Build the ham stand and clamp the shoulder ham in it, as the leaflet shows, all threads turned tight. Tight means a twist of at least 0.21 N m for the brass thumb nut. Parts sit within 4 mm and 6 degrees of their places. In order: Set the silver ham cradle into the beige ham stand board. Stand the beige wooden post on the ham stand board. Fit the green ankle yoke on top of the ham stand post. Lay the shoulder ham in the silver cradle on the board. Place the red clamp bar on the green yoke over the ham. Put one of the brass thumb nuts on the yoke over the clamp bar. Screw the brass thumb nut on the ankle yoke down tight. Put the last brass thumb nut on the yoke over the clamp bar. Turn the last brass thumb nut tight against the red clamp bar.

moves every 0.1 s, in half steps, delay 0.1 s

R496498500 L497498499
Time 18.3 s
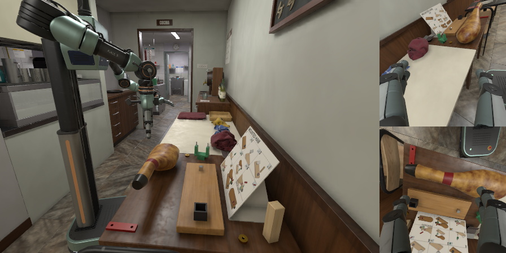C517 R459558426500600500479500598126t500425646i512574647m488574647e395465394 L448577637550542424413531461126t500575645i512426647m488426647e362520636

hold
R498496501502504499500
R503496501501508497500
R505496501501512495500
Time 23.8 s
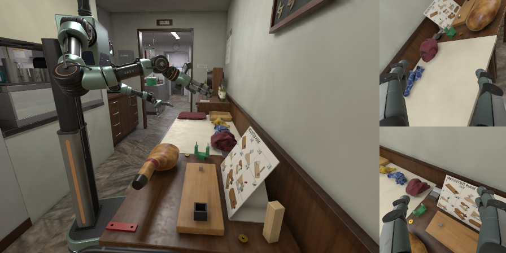C517 R514523463578551536546493411126t500425646i512574647m488574647e396508413 L451580622574537444437568463126t500575645i512426647m488426647e338527625

L520438479499460470500
L518432495494458473500
L513428506490454478500
L510428517483452482500
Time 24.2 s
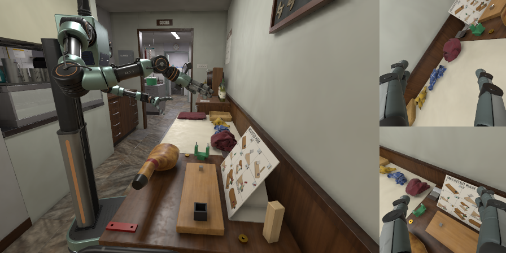C517 R515524463578551536546494411126t500425646i512574647m488574647e396508413 L455566619593519469467578447126t500575645i512426647m488426647e327529617

L506430527477452488500
L505434534473450490500
L503452530478460494500
L501474518486476499500
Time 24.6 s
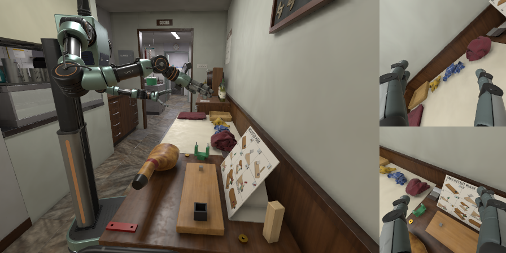C517 R515524463578551536546493411126t500425646i512574647m488574647e396508413 L457551625600508502496569428126t500575645i512426647m488426647e322529612

L500482512490486499500
L500484512490488499500
L499486510490490499500
L498490508491490501500
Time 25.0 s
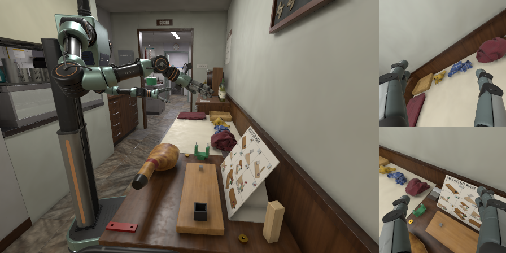C517 R515524463578551536546494411126t500425646i512574647m488574647e396508413 L458548628599508513505563422126t500575645i512426647m488426647e322530610

L498490508490490503500
L498488508490490503500
L498488508491490501500
L497486511488486500500
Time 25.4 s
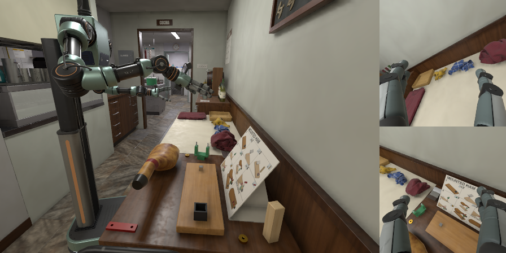C517 R515524463578551536546493411126t500425646i512574647m488574647e396508413 L457546630597511519510557419126t500575645i512426647m488426647e322530609

L500480512473478506500
L501474511460472511500
L507468496454476517500
L517462469450488522500
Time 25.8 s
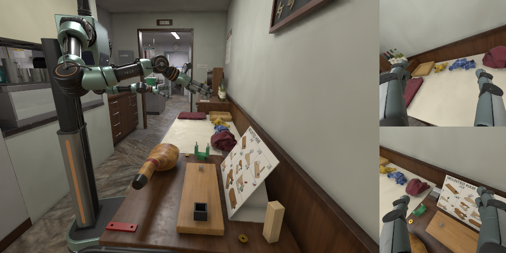C517 R515524463578551536546493411126t500425646i512574647m488574647e396508413 L458541633592523532522538410126t500575645i512426647m488426647e326533605

L523456443452502525500
L523450427463516524500
L517446426475524517500
L511446434485528511500
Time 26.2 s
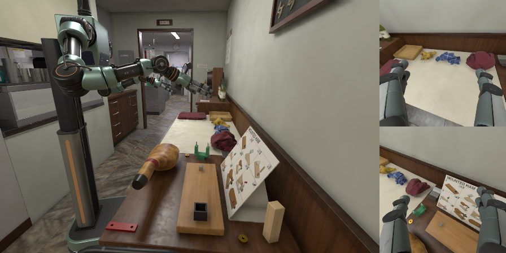C517 R515524463578551536546494411126t500425646i512574647m488574647e396508413 L463532619587546517513512402126t500575645i512426647m488426647e340536603

L506458450492524507500
L502470467496518505500
L499480482499510503500
L499490494500504500500
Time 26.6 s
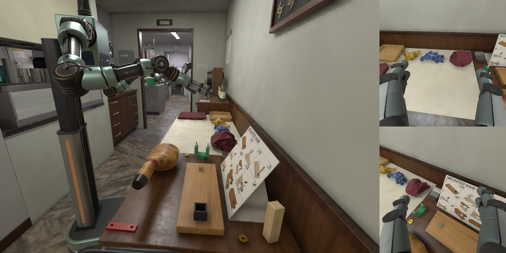C517 R515524463578551536546494411126t500425646i512574647m488574647e396508413 L465524609586551501497507400126t500575645i512426647m488426647e347536603

hold
hold
hold
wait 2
L495498503
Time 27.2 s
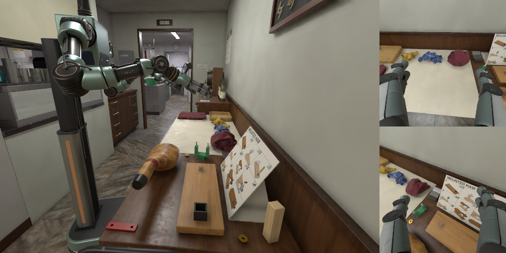C517 R515524463578551536546494411126t500425646i512574647m488574647e396508413 L465523608586551500496507400126t500575645i512426647m488426647e347536603

hold
L495498503
hold
hold
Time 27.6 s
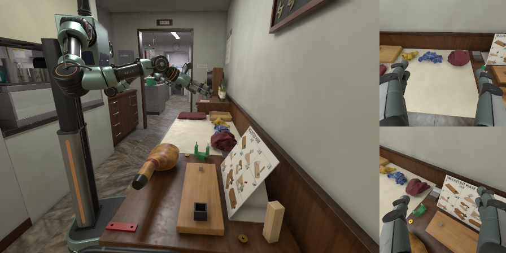C517 R515524463578551536546494411126t500425646i512574647m488574647e396508413 L464523608586551500496507400126t500575645i512426647m488426647e347536604

hold
B502495507
B507484521
B512472538
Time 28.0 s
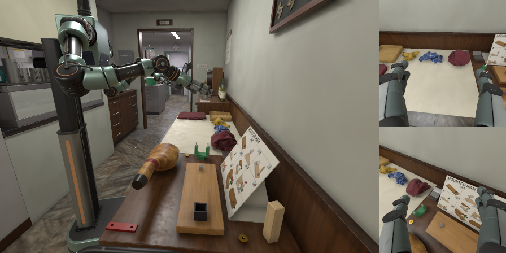C517 R517523466577551538548493413126t500425646i512574647m488574647e401508412 L463523610586551502499507400126t500575645i512426647m488426647e346536601

L507500492501500502500 B517463551
L508498489 B521456561
B523452566
B523451567
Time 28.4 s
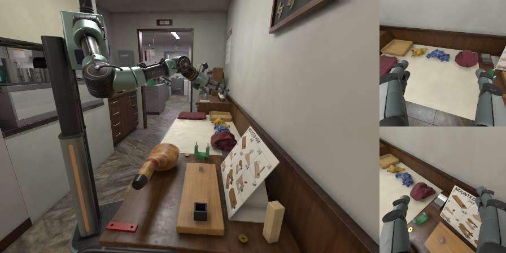C517 R539524481569551552563494423126t500425646i512574647m488574647e433508408 L460523613584551518516507402126t500575645i512426647m488426647e346536585

B522453564
B520459558
B516466549
B511477534
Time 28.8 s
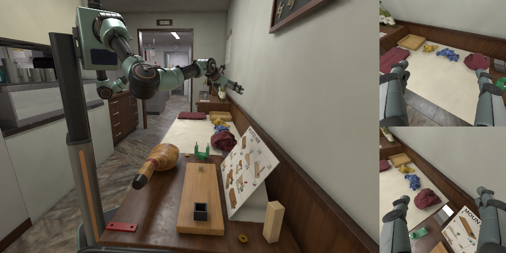C517 R558524501558551563576494435126t500425646i512574647m488574647e466508410 L456523617579552533534507406126t500575645i512426647m488426647e348536569

B506488518
hold
hold
hold
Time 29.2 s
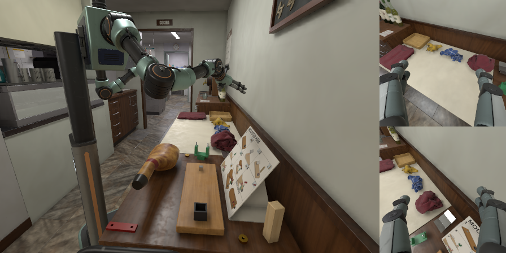C517 R559524505556551565578493438126t500425646i512574647m488574647e472508411 L454523618578551535537507407126t500575645i512426647m488426647e348536567

hold
hold
hold
hold
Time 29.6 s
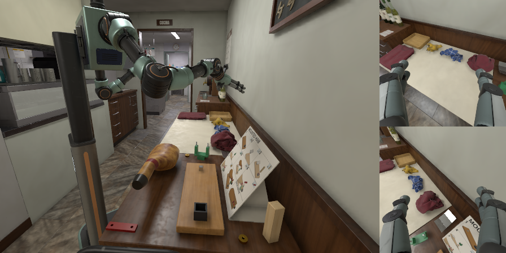C517 R560524505556551565578494438126t500425646i512574647m488574647e471508412 L455523618578551535537507407126t500575645i512426647m488426647e349536566

hold
hold
R494496501
R496504500e500510504 L498506500e502508500
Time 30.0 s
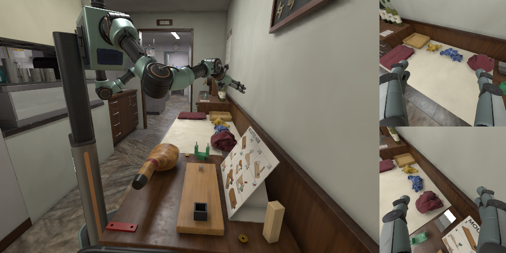C517 R559523505556551565578493438126t500425646i512574647m488574647e472508411 L454523618578551535537507407126t500575645i512426647m488426647e349536566

R500518500e500522504 L500518500e502520500
R500532500e500534502 L500530500e502532502
R498540500e498542502 L498542500e500540498
R496548498e496548504 L496550500e495542494
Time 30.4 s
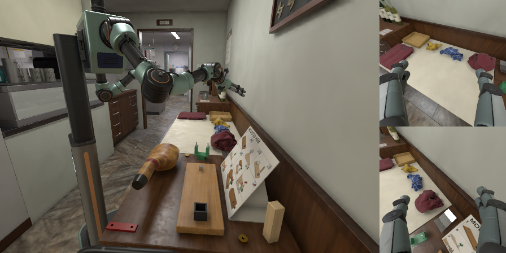C517 R560531505556551565578494438126t500425646i512574647m488574647e471515412 L455530618578551535537507407126t500575645i512426647m488426647e349542566

R496544498e498546502 L496546500e498542496
R496538500e500542502 L496538498e502542500
R496536500e500542502 L496538498e502542502
R498540500e500544502 L498540500e502542500
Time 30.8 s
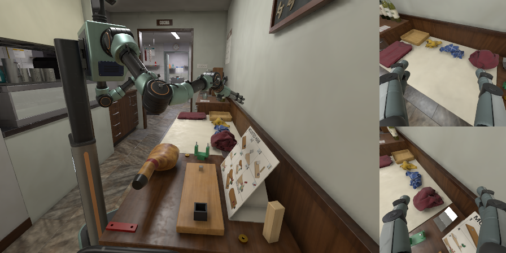C517 R559540505556551565578494438126t500425646i512574647m488574647e471524412 L454540618578551535537507407126t500575645i512426647m488426647e349551565

R498540500e500544502 L498542500e502542500
R498538500e500542502 L498538500e502542502
R496534500e500540502 L496536500e502540502
R496536498e500540502 L496538500e502540502
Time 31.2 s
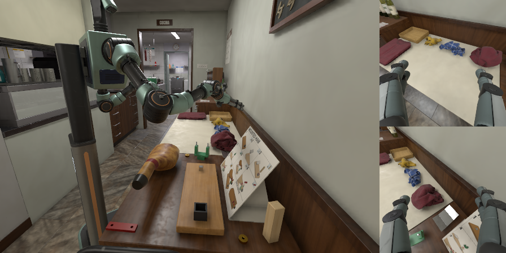C517 R560550505556551565578494438126t500425646i512574647m488574647e471533412 L455549618578551535537507407126t500575645i512426647m488426647e349560565

R496536498e500540502 L498538500e502540502
R498536500e500540502 L498536500e502540502
R498530500e504538502 L498530500e504538504
R498518500e506528499 L498518500e507532507
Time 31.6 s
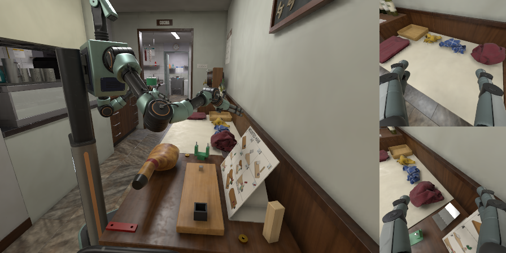C517 R560558505556551565578494438126t500425646i512574647m488574647e471542412 L455557618578551535537507407126t500575645i512426647m488426647e349569565

L496506500
hold
hold
hold
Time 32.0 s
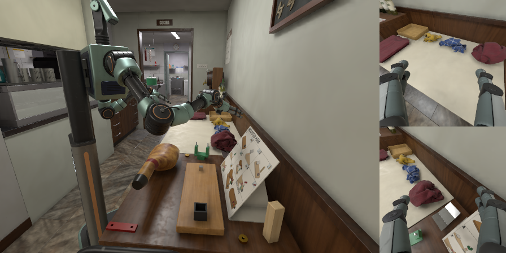C517 R560558505556551565578493438126t500425646i512574647m488574647e472543412 L454558618578551535537507407126t500575645i512426647m488426647e349571566

hold
R494538505499522508500t500506500i500494500m500494500
R491574511496544517500t500512500i500488500m500488500
R488588517496550519500
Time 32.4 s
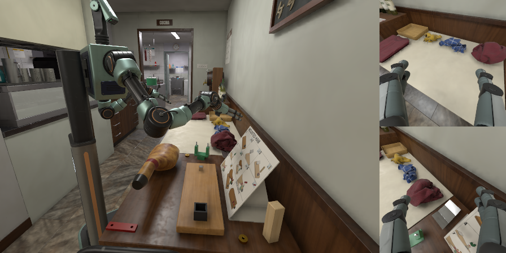C517 R559567506562556555567497426120t500431646i512568647m488568647e467552420 L455558618578551535537507407126t500575645i512426647m488426647e349571566

R488586517496548517500t500510499i500490499m500490499
R489586513496546517500t500500501i500499500m500499500
R493588513496544517500t500511503i500491502m500491502 L498498498
R497590510495542515500t500499500i500498500m500498500
